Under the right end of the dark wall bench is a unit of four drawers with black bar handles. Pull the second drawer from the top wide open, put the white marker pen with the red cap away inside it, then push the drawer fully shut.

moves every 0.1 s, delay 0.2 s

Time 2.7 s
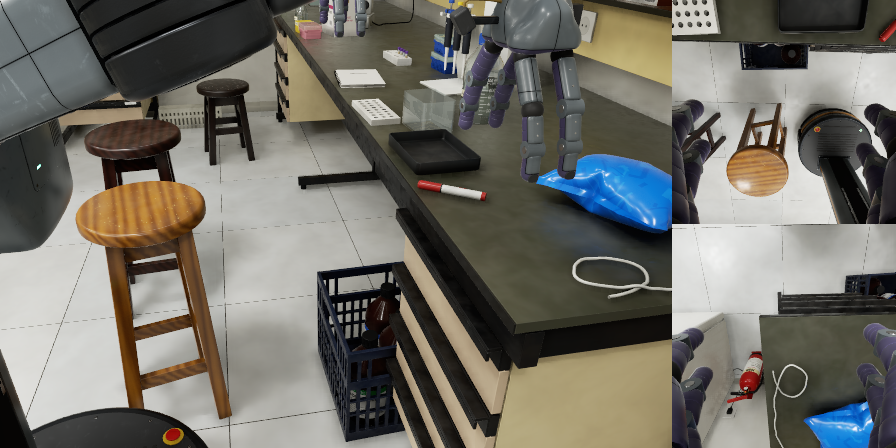C529 R555558410500600500481500598151t522413676i522587676m478587676r478413676e475510338 L503545556500600500520500402151t522588676i522412676m478412676r478588676e401506557

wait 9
R499503500501501499500t500501500i500499500m500499500r500501500 Lt500499500i500501500m500501500r500499500
R495516501505505496500t500509500i500491500m500491500r500509500 Lt500491500i500509500m500509500r500491500
R490531502509510493500t500512500i500488500m500488500r500512500 Lt500488500i500512500m500512500r500488500
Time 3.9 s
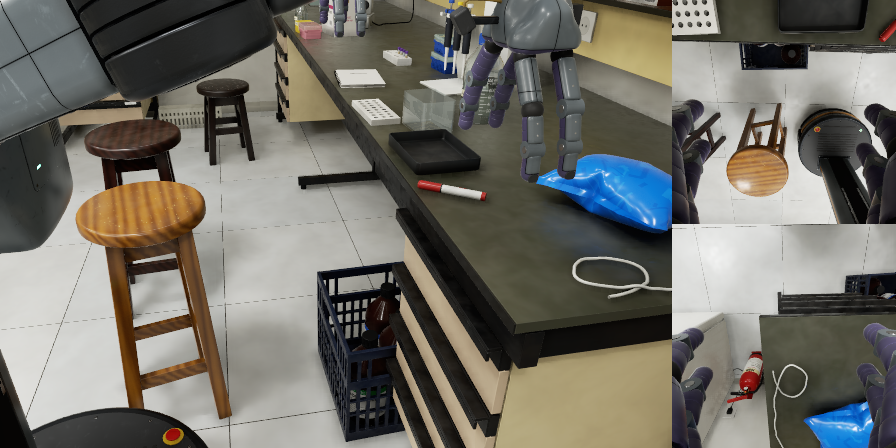C529 R555558410500600500481500598151t522413676i522587676m478587676r478413676e475510337 L503545556500600500520500402151t522588676i522412676m478412676r478588676e401506557

R487538502511512492500t500511500i500489500m500489500r500511500 Lt500489500i500511500m500511500r500489500
R487538502512512492500t500507499i500490499m500490499r500510499e484516461 Lt500493500i500511500m500511500r500489500
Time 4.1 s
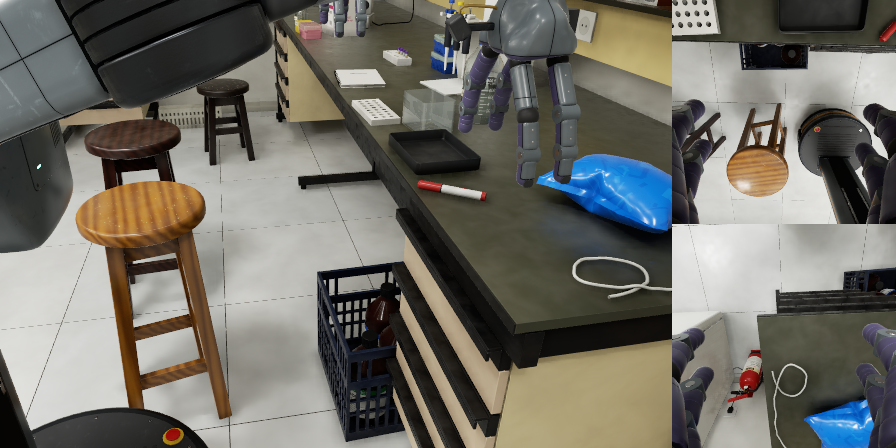C529 R554563411505600505486496599144t522419676i522581677m478581677r478419677e473513330 L503546557500600500520500402144t522582676i522418676m478418676r478582676e401506557

R487538503512511492500t500505500i500489500m500489500r500511500e482516463 Lt500495500i500511500m500511500r500489500
R487538504512511491500t500505500i500489500m500489500r500511500e482520465 L501502499t500495500i500511500m500511500r500489500
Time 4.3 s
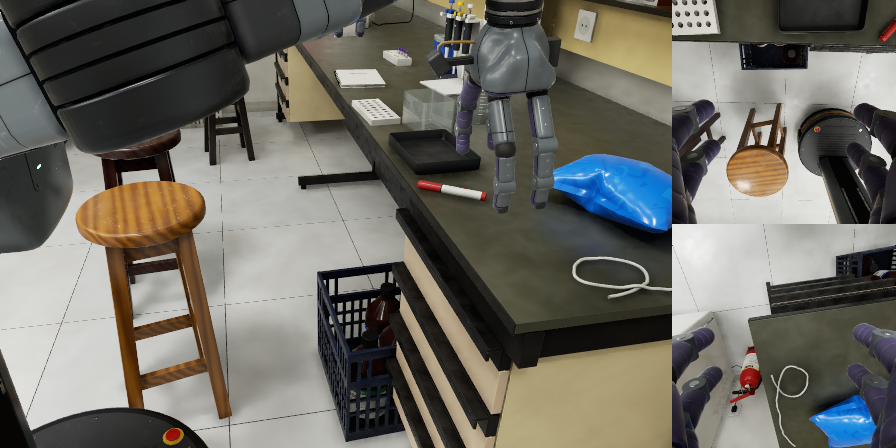C529 R551572411512599512495488599129t522426676i522574676m478574676r478426676e470517321 L503545556500600500520500402130t522574676i522426676m478426676r478574676e401506557

R487539504512512491500t500507500i500488500m500488500r500512500e482521468 L510510490500503500500t500494500i500511500m500511500r500489500
R488539503512512492500t500508500i500489500m500489500r500511500e483520473 L519519479500506499500t500493500i500511500m500511500r500489500
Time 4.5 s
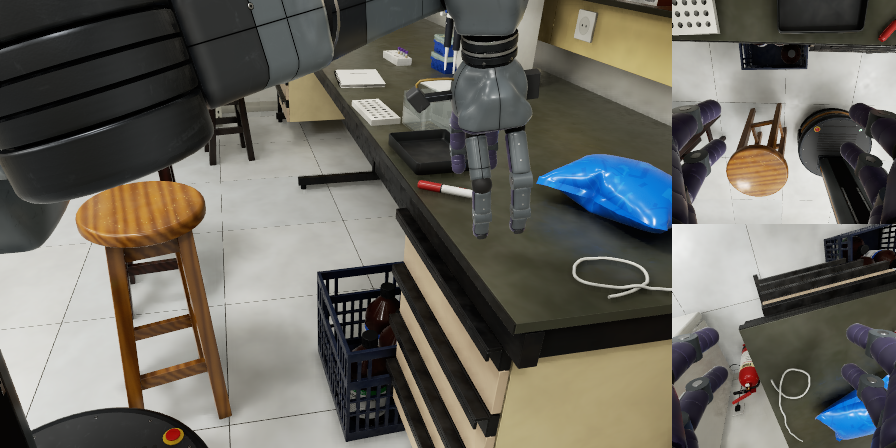C529 R548580412519596519502480598119t522429676i522567676m478567676r478433676e466521314 L503545556500600500520500402119t522571676i522433676m478433676r478567676e401506557

R489540503512512492500t500508500i500489500m500489500r500511500 L524523475500508499500t500492500i500511500m500511500r500489500
R490540504513512491500t500508500i500488500m500488500r500512500 L524523475500508499500t500491500i500512500m500512500r500488500
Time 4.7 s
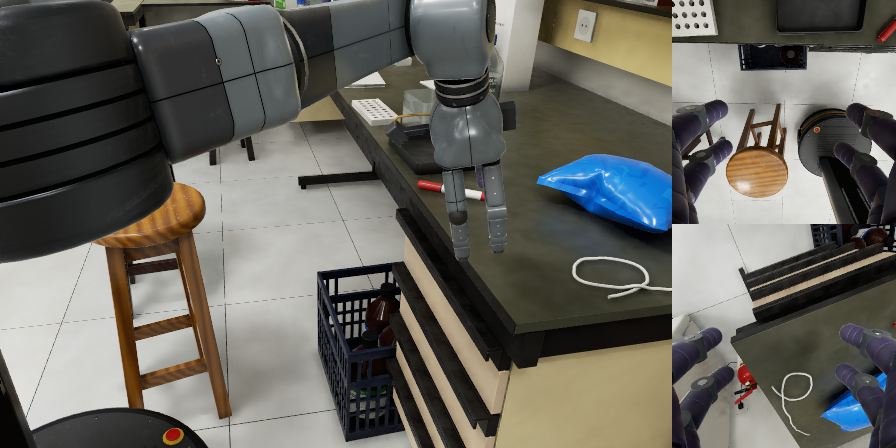C529 R545590414530592527512469594104t522435676i522558676m478558676r478442676e462525308 L508550552501600500515500401106t522566676i522441676m478441676r478559676e404506556

R490540505512511491500t500509500i500488500m500488500r500512500 L523523476500507499500t500491500i500512497m500512497r500488497
R489539504512511491500t500509500i500488500m500488500r500512500 L522523476500507498500t500491500i500512491m500512491r500488491
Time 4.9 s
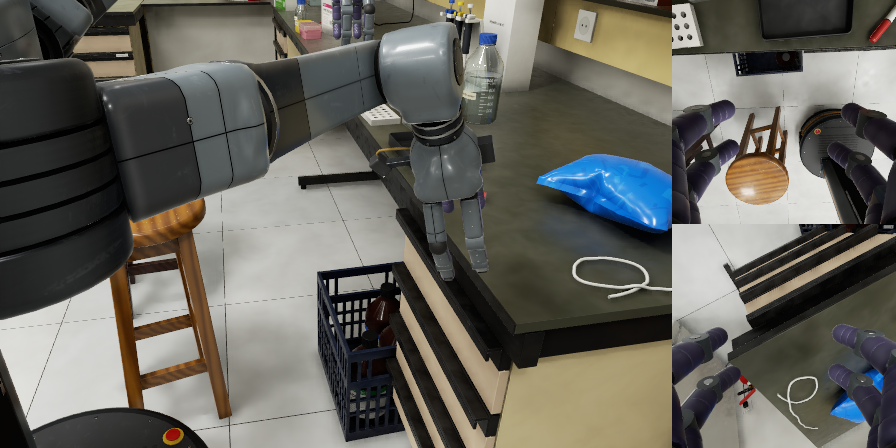C529 R544597414536588530517462591096t522439676i522553676m478553676r478447676e459531303 L512554547501600500510500401097t522562676i522446676m478446676r478554676e408507554

R491537504512511491500t500509500i500488500m500488500r500512500 L522522477500507498500t500491500i500512484m500512484r500488484
R492536504511511492500t500510500i500488500m500488500r500512500 L521520478499507499500t500491499i500510483m500510483r500490483
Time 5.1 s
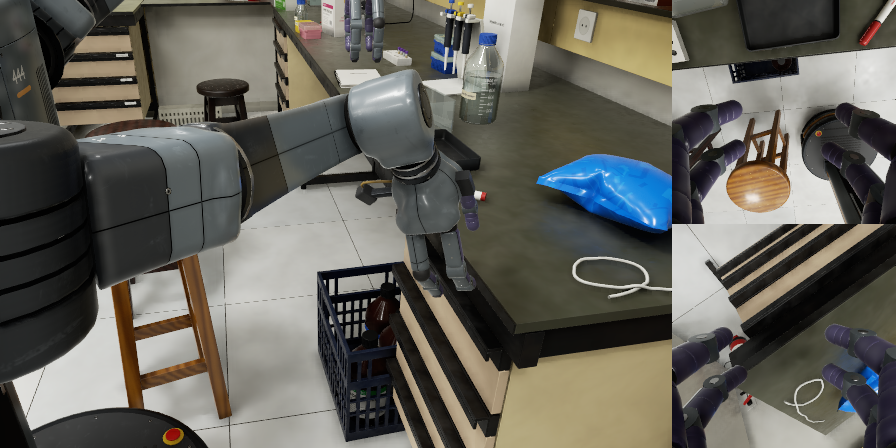C529 R542606416545583534522453585082t522444676i522546676m478546676r478454676e457537300 L517559542501600500505500400082t522556676i522455674m478455674r478545674e413507552

R494536504510510492500t500512500i500495500m500495500r500505500e496524496 L520520479499506499500t500489491i500503492m500503492r500497492e518510494
R495536504511510492500t500512500i500495500m500495500r500505500e498524499 L520520479500506498500t500488485i500502495m500502495r500498495
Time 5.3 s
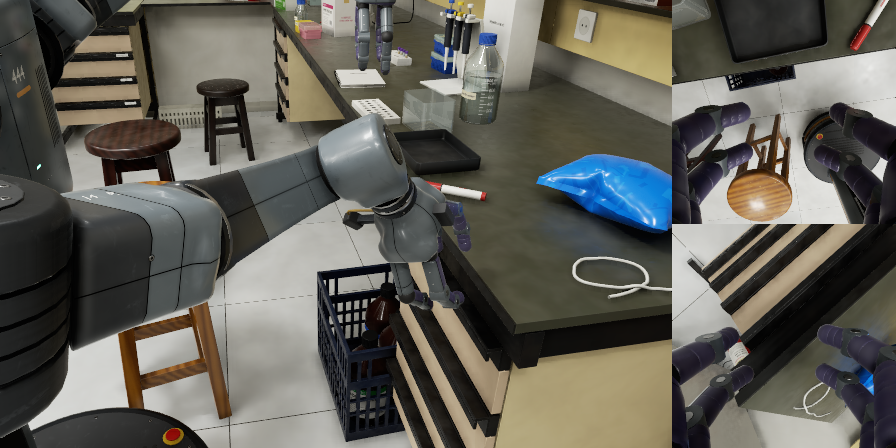C529 R540615417554575537527442577066t522452676i522537676m478537676r478463676e455542299 L523565535502600500498500400064t522549676i522465661m478465661r478535661e417508550

R496536505511510492500t500512500 L520520479500507498500t500488482
R497537504511510492500t500505499i500489498m500489498r500511498 L520520478500507498500t500490496i500508496m500508496r500492496
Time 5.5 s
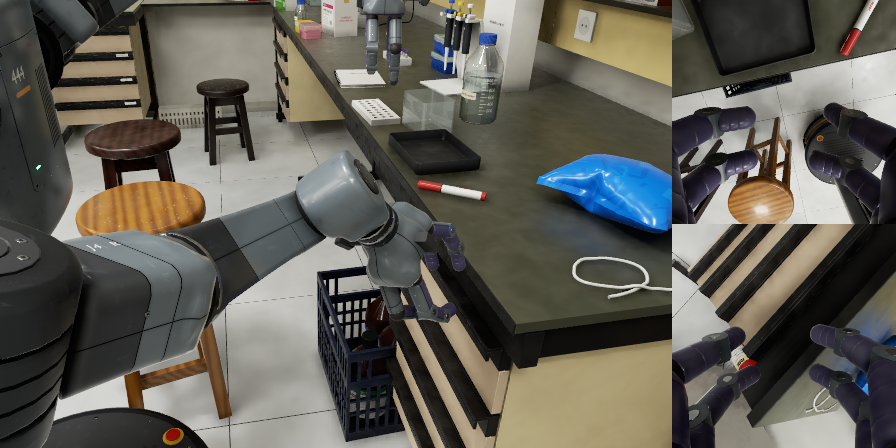C529 R539621418560571538528437572058t522458676i522535676m478535676r478465676e455547299 L526568532502600499495499400057t522542671i522466658m478466658r478534658e422511549

R498538504512510491500t500503500i500499500m500499500r500501500 L521521477500506499500t500501501i500501500m500501500r500499500
R499541504512511491500t500502500 L522522476500507499500t500500497
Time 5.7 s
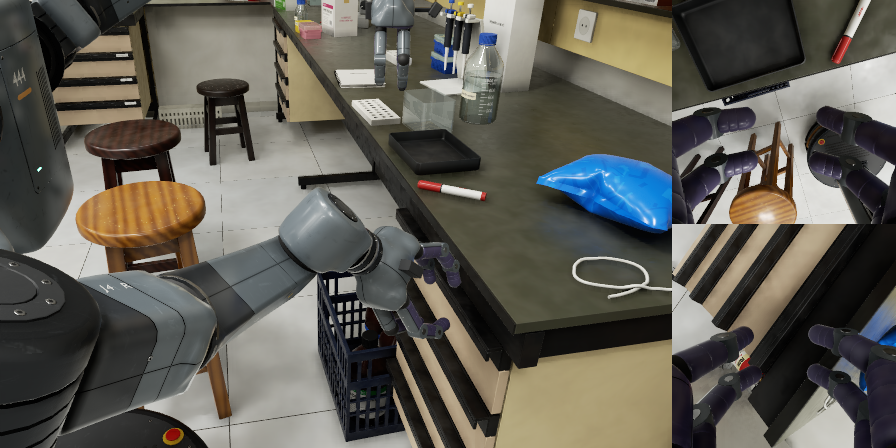C529 R538629419566564539530430565048t522465676i522532676m478532676r478468676e455554300 L531573527503600499489500401048t522534659i522467656m478467656r478533656e426513546

R501543504512511491500 L523523476500508498500t500498496i500503499m500503499r500497499
R501543505513511491500e504537519 L523524476499507498500t500499497i500498500m500498500r500502500
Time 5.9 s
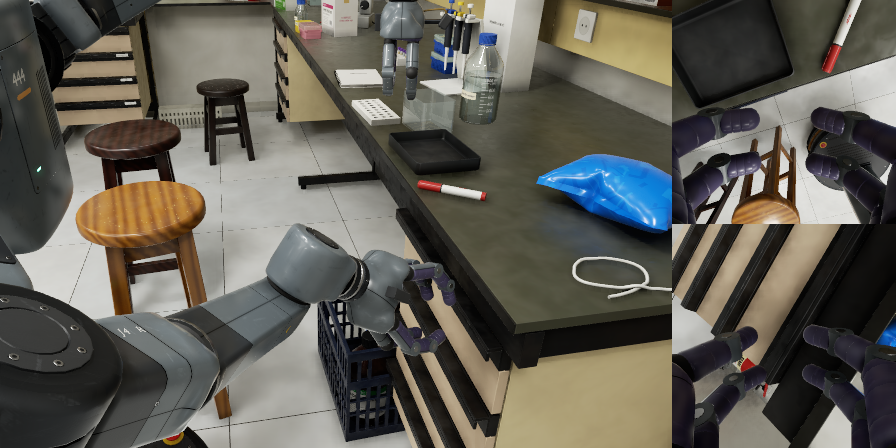C529 R538637420573556538530423555044t522466676i522529676m478529676r478471676e456563302 L536577522503600499484500401045t522534662i522470655m478470655r478530655e431514543

R501542505513511491500t500501500e505536523 L523523476499507499500t500500498
R502542505513510491500e504538526 L523523476500507499500
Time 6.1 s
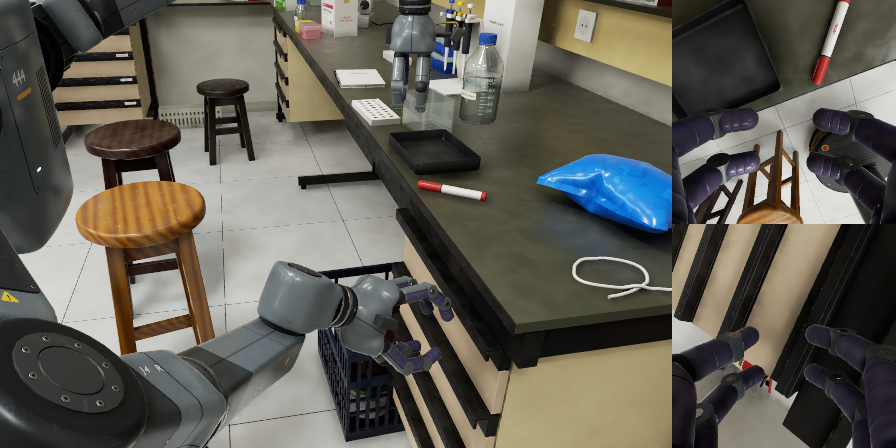C529 R539646421580548536530416545045t522468676i522531676m478531676r478469676e457571306 L541583516504600499478500402043t522532658i522470655m478470655r478530655e436516539

R502543505513510491500e502540529 L523524475500507498500
R502542505513511491500e501540534 L524522475500508498500
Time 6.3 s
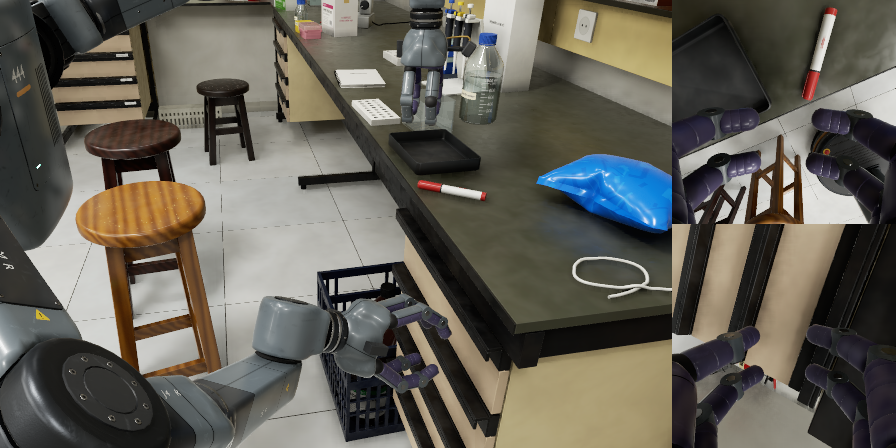C529 R539655422586539534527410534044t522468676i522532676m478532676r478468676e458579312 L546588511504600498473499404045t522533657i522468656m478468656r478532656e442519534

R501541505513511491500e499540538 L523522476500508498500
R501541505512511491500e496540541 L523523476500507498500
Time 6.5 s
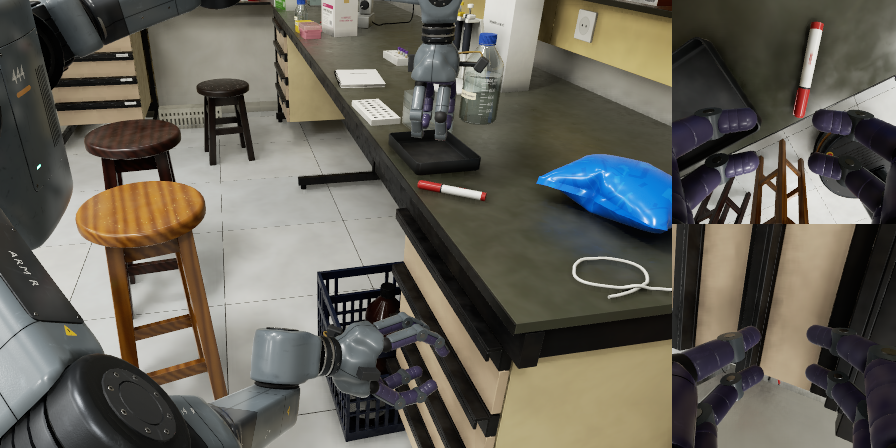C529 R540665423590530530523405523044t522469676i522532676m478532676r478468676e458588319 L552593505505600498467499405046t522533656i522467656m478467656r478532656e447522529

R501536505510510493500e494535539 L520521479500506499500
R501519503506506496500 L511511488500504499500
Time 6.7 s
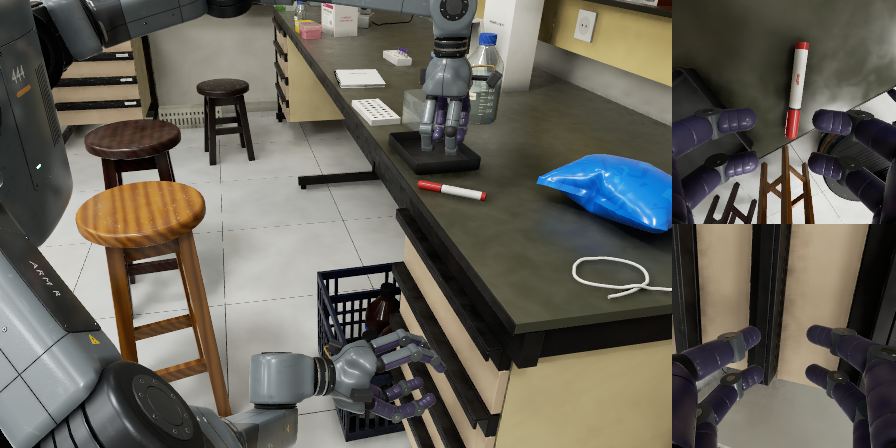C529 R540673424595520525518402511044t522469676i522532676m478532676r478468676e457597328 L557598500505600497462500408046t522533656i522467656m478467656r478533656e451526523

L502502497
hold
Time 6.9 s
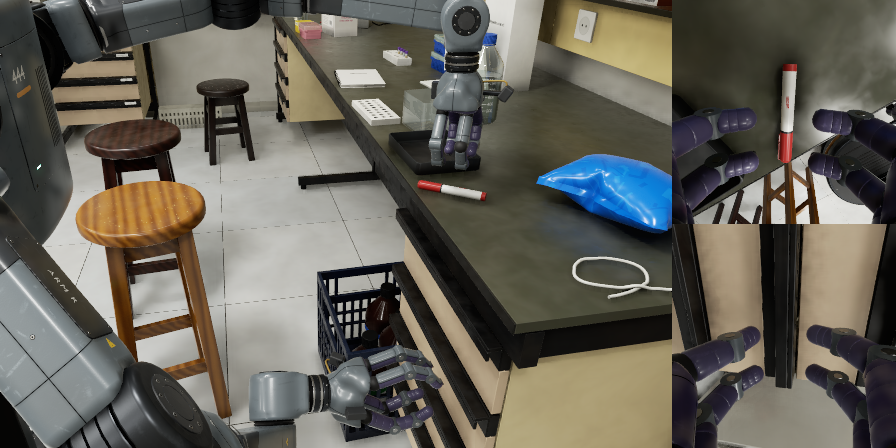C529 R540681425597514520514401503044t522469676i522532676m478532676r478468676e456602334 L561603495505600497458500409046t522533656i522467656m478467656r478533656e454529519

hold
R501501500
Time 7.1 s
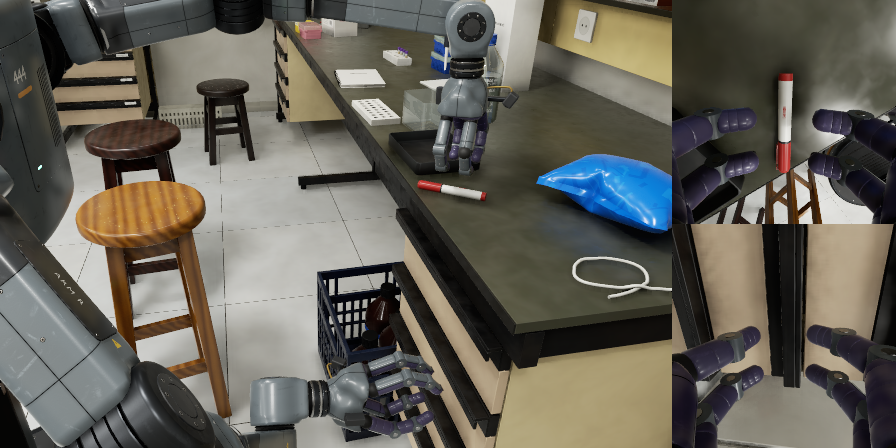C529 R540680425597513520513401503044t522469676i522532676m478532676r478468676e456602334 L561603495506600497457500410046t522533656i522467656m478467656r478533656e454529520

hold
L501500500
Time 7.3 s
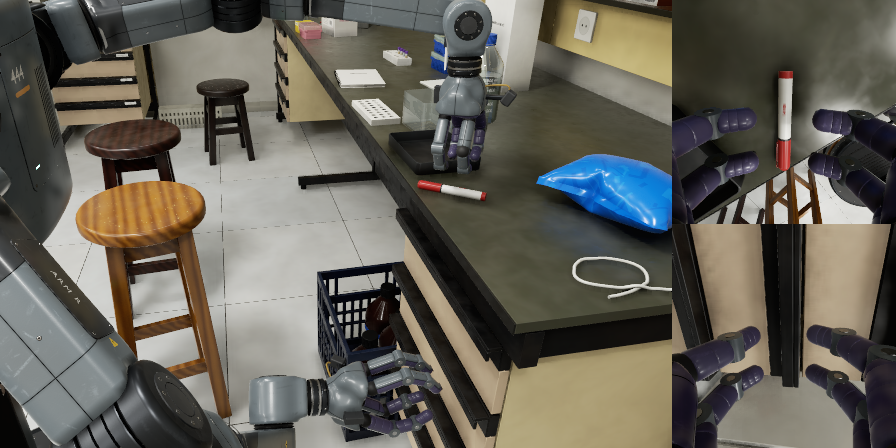C529 R540680425597514520513401503044t522469676i522532676m478532676r478468676e456602334 L561603495506600497457500410046t522533656i522467656m478467656r478533656e453529520

R499499500
hold
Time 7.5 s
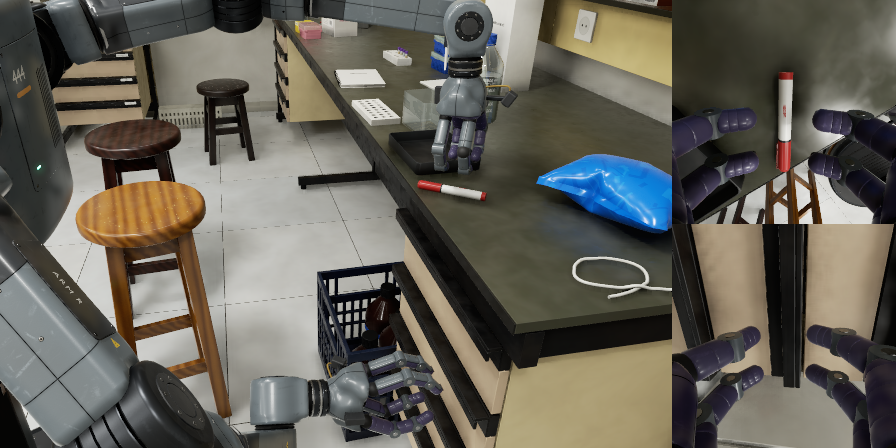C529 R541681425597514520513401503044t522469676i522532676m478532676r478468676e456602334 L561603495506600497457500410046t522533656i522467656m478467656r478533656e454529520

hold
R511500502501500498500 L494518501i500501500m500501500r500499500
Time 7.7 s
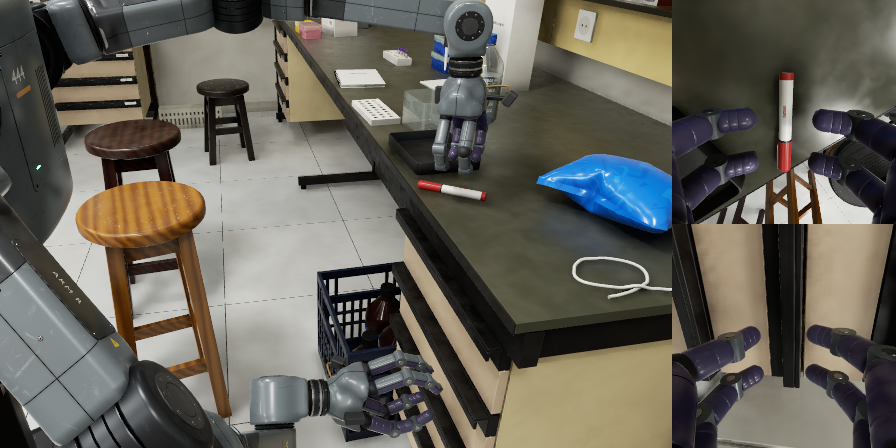C529 R540680425597514520513401503044t522469676i522532676m478532676r478468676e456602334 L561603495506600497457500410046t522533656i522467656m478467656r478533656e454529519

R522500505501500495500 L489535502500501500500t500496500i500505500m500505500r500495500
R526500506501500494500 L492534502
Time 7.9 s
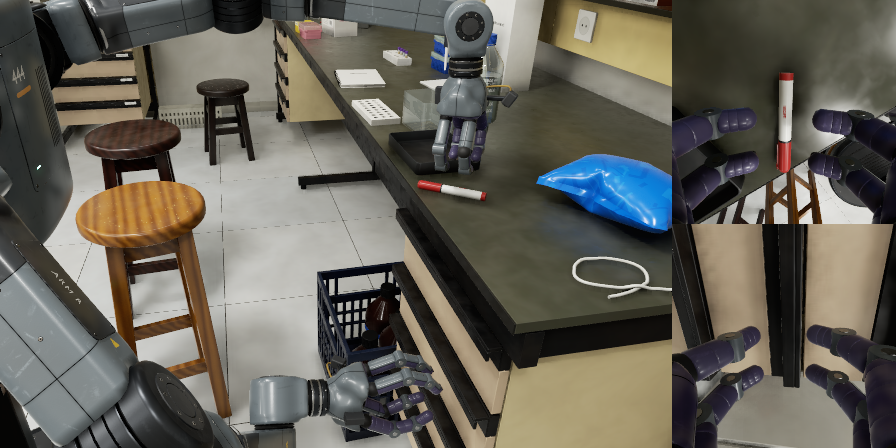C529 R542681425597512520512401502044t522469676i522532676m478532676r478468676e457602335 L560606495506600497457500410046t522533656i522467656m478467656r478533656e453530521

R525500505501500494500 L497522501t500495500i500505500m500505500r500495500
R521500504501500495500 L499513499t500497500i500503500m500503500r500497500
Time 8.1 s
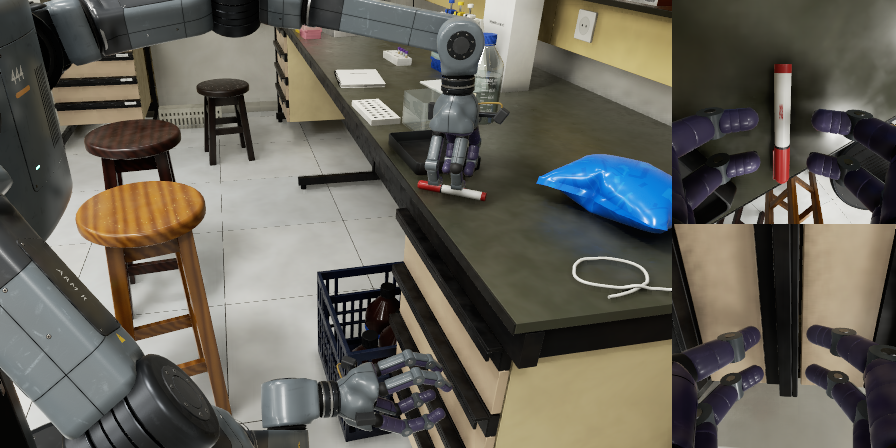C529 R548680427598507520507400501044t522469676i522532676m478532676r478468676e457604340 L558614496506600497457500410040t522530656i522471656m478471656r478529656e452532523

R515500503501500496500 L499509499t500497500
R510500502 L500506500t500501499i500503499m500503499r500497499
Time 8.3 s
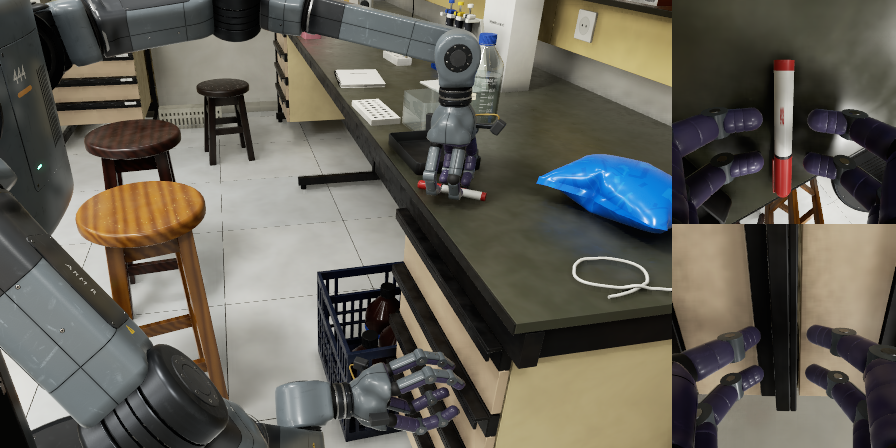C529 R553680428598503520503400501044t522469676i522532676m478532676r478468676e458605344 L558617496506600497457500410035t522527656i522473656m478473656r478527656e453534523

R506501501500500499500 L500504500t500496497i500510496m500510496r500490496
R503500500 Lt500491495i500516493m500516493r500484493
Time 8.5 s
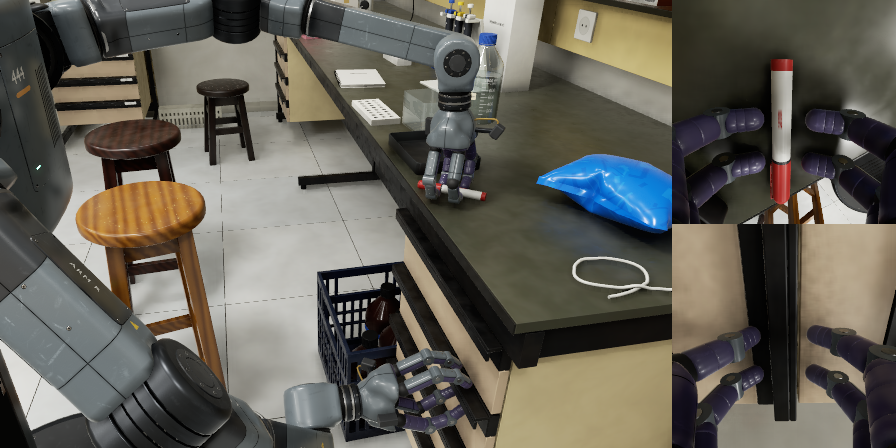C529 R556680428598501520501400500044t522469676i522532676m478532676r478468676e458605347 L558618496506600497457500410033t522527656i522474655m478474655r478526655e453534523

hold
Lt500503503i500492504m500492504r500508504
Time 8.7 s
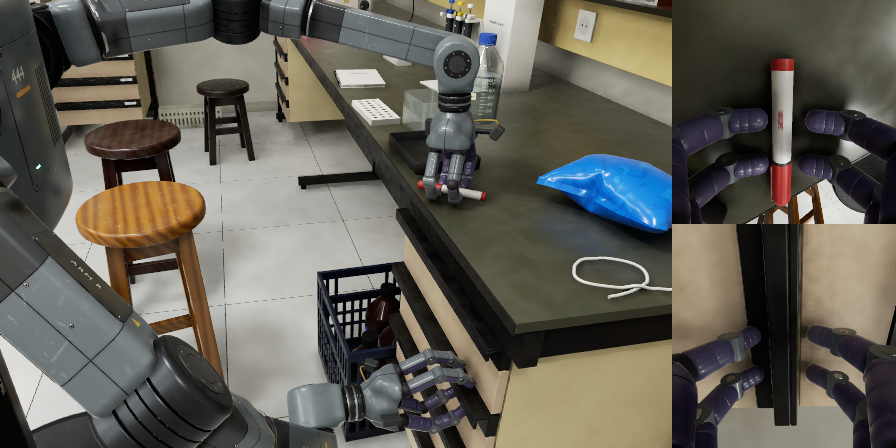C529 R556680428598500519500400500044t522469676i522532676m478532676r478469676e458606347 L558619496506600497457500410021t522523653i522482652m478482652r478518652e453535523

Lt500507505i500486507m500487507r500512506
R501500500 Lt500507504i500486506m500486506r500513506
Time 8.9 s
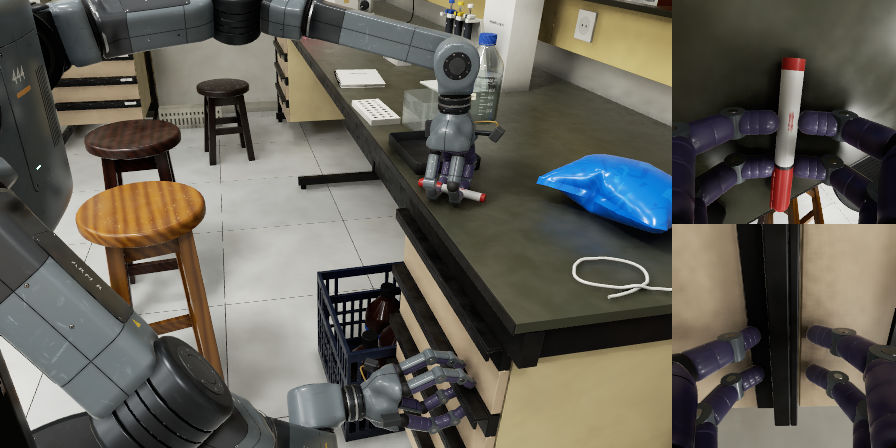C529 R556680428598500519500400500044t522469676i522532676m478532676r478469676e458606347 L558619496506600497457500410016t522520653i522485651m478483652r478517652e453535523

Lt500502501i500495501m500489504r500510504
Rt500505500i500495500m500495500r500505500 Lt500491500i500511500m500507502r500492502
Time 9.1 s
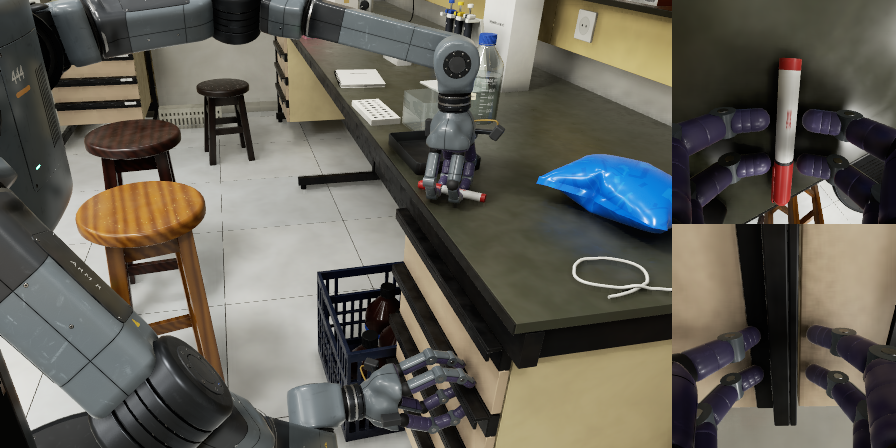C529 R556680428598500519500400500044t522469676i522532676m478532676r478468676e458606347 L558618496506600497457500410033t522526656i522474657m478476655r478525655e453534523

Lm500511501r500489501
Rt500505500i500495500m500495500r500505500 Lt500488500i500512500m500512500r500488500
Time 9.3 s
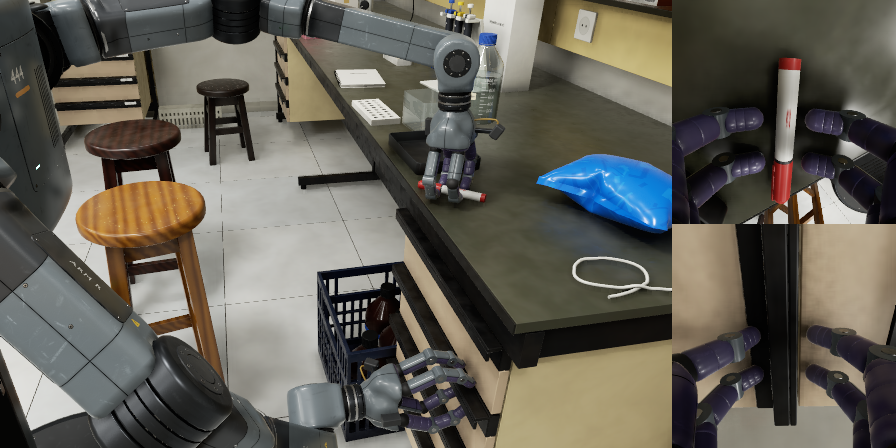C529 R556680428598500519500400500042t522470676i522531676m478531676r478469676e458606347 L558618496506600497457500410030t522524656i522475656m478474656r478526656e453534523

Rt500505500i500495500m500495500r500505500 Lt500498499i500506499m500506499r500494499
Rt500505500i500495500m500495500r500505500 Lt500504499i500502498m500501499r500499499
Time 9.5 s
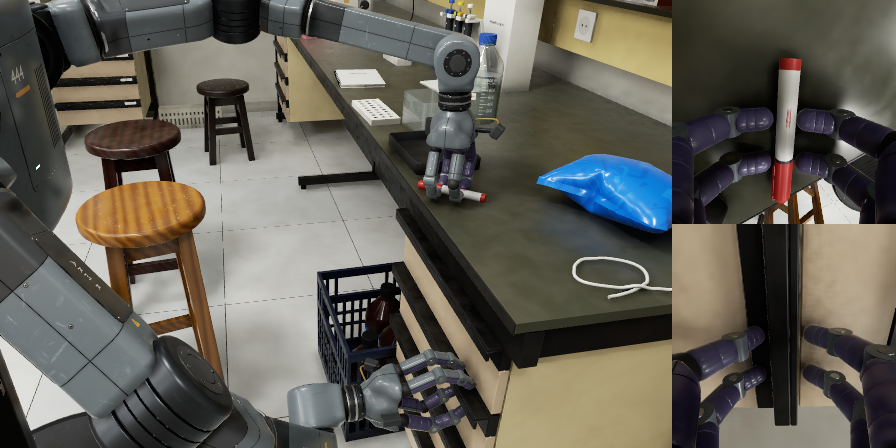C529 R556680428598500519500400500033t522474676i522527676m478527676r478472676e458606347 L558618496506600497457500410013t522516657i522484657m478483656r478517656e453534523

Rt500505500i500495500m500495500r500505500 Lt500498495i500511493m500510494r500490494
Rt500505500i500495500m500495500r500505500 Lt500490493i500519488m500519489r500481489
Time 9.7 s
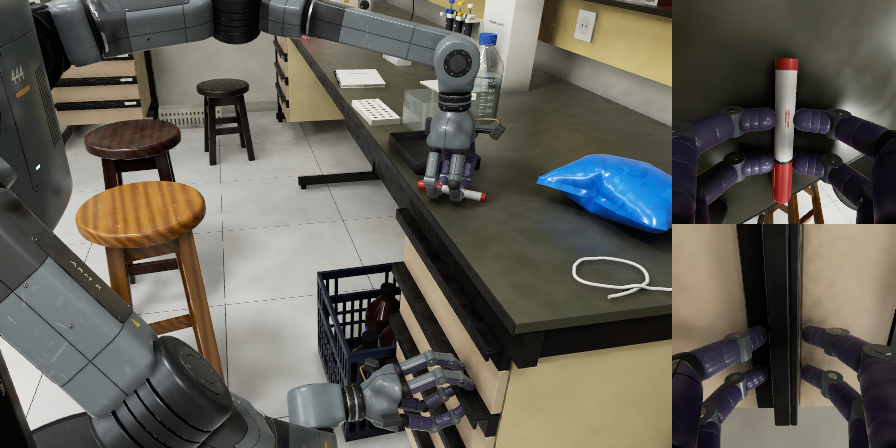C529 R556680428598500519500400500027t522478676i522523676m478523676r478475676e458606347 L558618496506600497457500410015t522519656i522485656m478483655r478517655e453534523

Rt500505500i500495500m500495500r500505500 Lt500485491i500523485m500524485r500475485
Rt500505500i500500499m500500499r500505500 Li500521487m500523487
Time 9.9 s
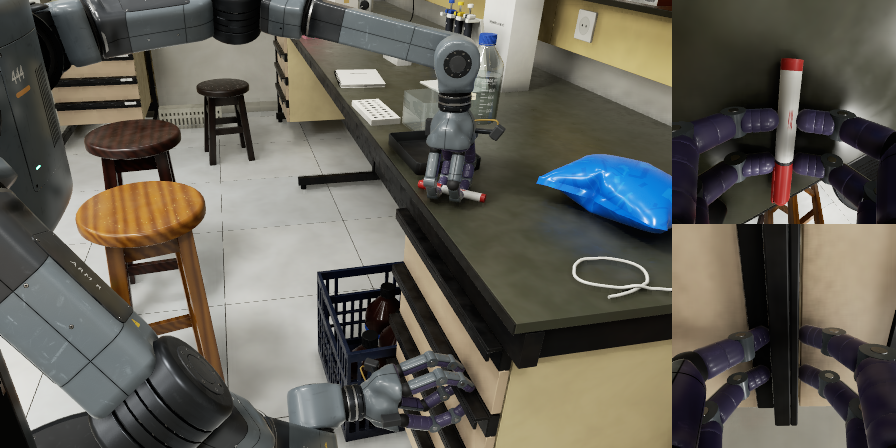C529 R556680428598500519500400500023t522480676i522522676m478522676r478477676e458606347 L558618496506600497457500410011t522518654i522488654m478485654r478516654e453534523

Rt500499500r500505500 Lm500522487
Rt500499500r500505500
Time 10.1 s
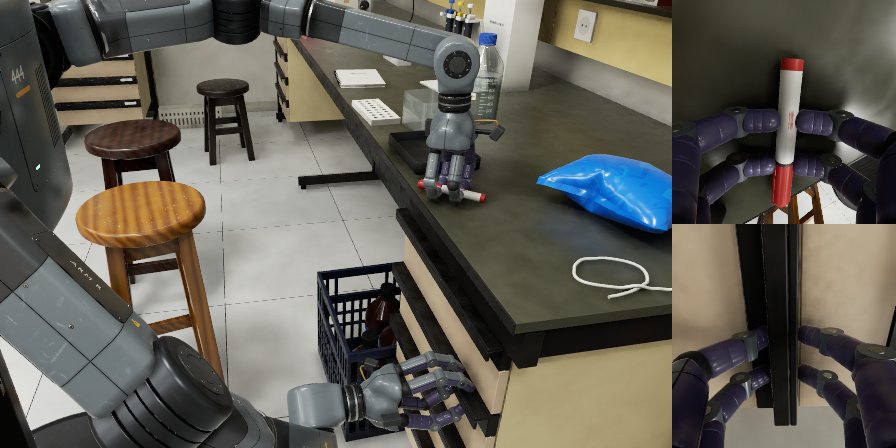C529 R556680428598500519500400500021t522482676i522521676m478521676r478480676e458606347 L558618496506600497457500410010t522517654i522488654m478485654r478516654e453534523

Rr500505500
Rr500505500
